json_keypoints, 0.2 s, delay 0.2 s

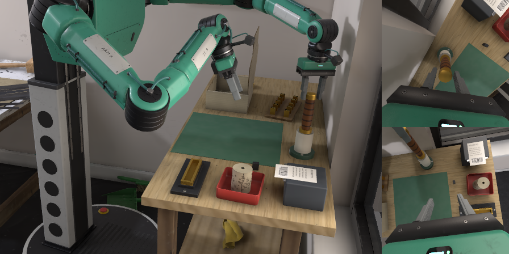R 546 -8 236, 40 8 -91, 20 -98 0, 61. L 754 134 214, -1 -1 -100, -85 -52 1, 43. Base. Camera 867 -1295 716, -31 85 -42, 93 36 4
{"right": {"points": [497.5, -17.8, 345.7, 538.0, 32.0, 236.5, 554.2, -47.6, 236.3]}, "left": {"points": [754.5, 134.5, 333.6, 726.7, 117.4, 213.9, 780.7, 150.2, 213.3]}, "base": [0.0, 0.0, 0.000]}

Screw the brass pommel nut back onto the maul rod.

{"right": {"points": [497.3, -17.5, 345.9, 537.8, 32.2, 236.7, 554.0, -47.4, 236.6]}, "left": {"points": [754.4, 134.2, 334.6, 734.8, 121.6, 214.8, 771.8, 145.8, 214.3]}, "base": [0.0, -0.1, 0.000]}
